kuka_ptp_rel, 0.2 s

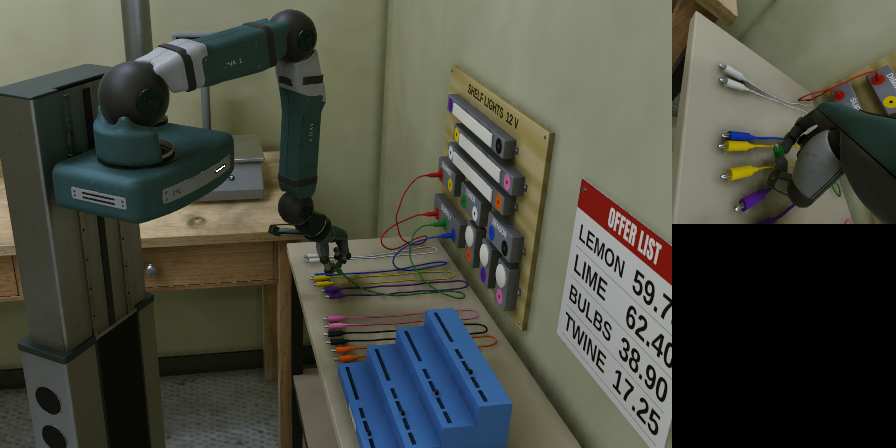R joints -66 73 111 -47 -18, 250 440 35, 22 4 -97, 16 98 7, 1, tips 18 34 106, 20 56 108, 7 45 63. Torso joints 901. Base. Camera 879 -1002 854, -37 83 -41, 91 41 2

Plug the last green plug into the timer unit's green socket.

PTP_REL {A1 -1.50, A2 0.49, A3 -6.92, A4 9.45, A5 11.97}
GRIP(0.0)
